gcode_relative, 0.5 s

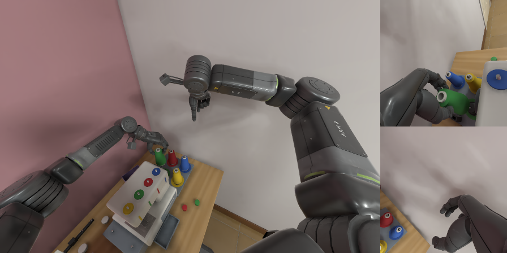R 493 -203 472, 0 0 -100, 87 -50 0, 53, tips 15 13 125, 23 80 126, 7 80 126, -10 40 66, -21 39 59. L 532 -16 246, 0 0 -100, 1 100 0, 34, tips 15 -21 124, 24 -70 126, 6 -70 125, -10 -42 56, -22 -41 51. Base. Camera 74 -29 778, 72 -26 -64, -33 -94 0

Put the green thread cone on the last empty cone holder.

T1 G91 G1 X0.0 Y0.0 Z0.0 A0.0 B0.0 C0.0 S53.1
T2 G91 G1 X-0.6 Y-0.2 Z-69.0 A0.0 B0.0 C0.0 S19.6
